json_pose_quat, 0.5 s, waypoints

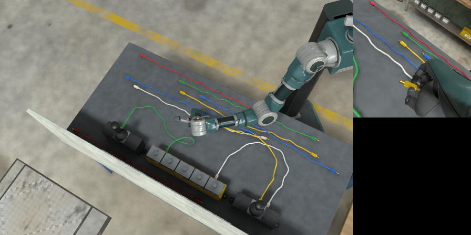R 30 -689 55, -6 -27 -96, -89 45 -7, 1, tips 18 35 106, 19 58 108, 6 45 62, -10 42 56, -22 42 51. Base. Camera 704 -775 1760, -39 1 -92, 23 97 -9
{"arm": {"position": [0.030, -0.689, 0.055], "rotation": [0.097, 0.516, -0.845, 0.099], "gripper": 0.001, "thumb": [0.018, 0.035, 0.106], "index": [0.019, 0.058, 0.108], "middle": [0.006, 0.045, 0.062], "ring": [-0.010, 0.042, 0.056], "little": [-0.022, 0.042, 0.051]}, "base": [0.000, 0.000, 0.000]}

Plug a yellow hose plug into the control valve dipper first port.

{"arm": {"position": [0.097, -0.664, 0.085], "rotation": [0.061, 0.652, -0.744, 0.133], "gripper": 0.000, "thumb": [0.021, 0.057, 0.092], "index": [0.023, 0.037, 0.092], "middle": [0.006, 0.044, 0.063], "ring": [-0.010, 0.042, 0.057], "little": [-0.021, 0.042, 0.051]}}
